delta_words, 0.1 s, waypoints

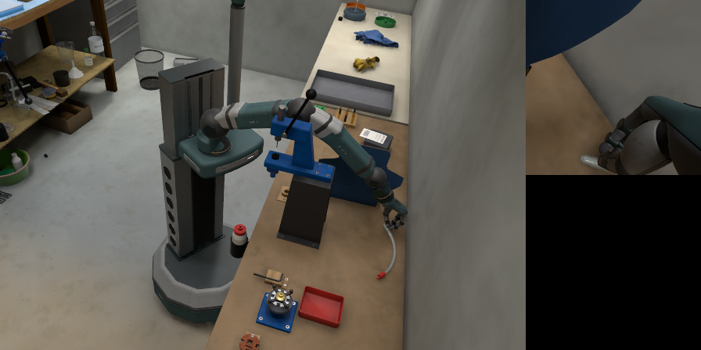R 594 1140 1062, -2 99 -14, 99 0 -14, 0, tips 15 38 124, 21 50 125, 4 50 125. Base. Camera 1169, 6 66 75, 100 -9 0

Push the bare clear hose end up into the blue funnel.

R right 0 tipaway 0t500501501i500499500m500500500 B500500500
